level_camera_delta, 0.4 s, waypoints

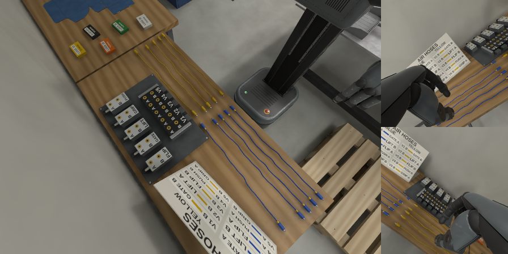R 124 369 576, 0 100 0, -77 0 -64, 10, tips 16 28 124, 25 65 125, 6 44 75, -13 40 67. L 377 407 222, 0 100 0, 77 0 64, 10, tips 16 -28 124, 25 -65 125, 6 -44 75, -13 -40 67. Base. Camera 754, -4 94 34, 100 5 0

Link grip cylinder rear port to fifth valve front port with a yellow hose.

R500500498500500500499t500500500i500500500m500500500r500500500 L500501498500500500499t500500500i500500500m500500500r500500499 B560500498
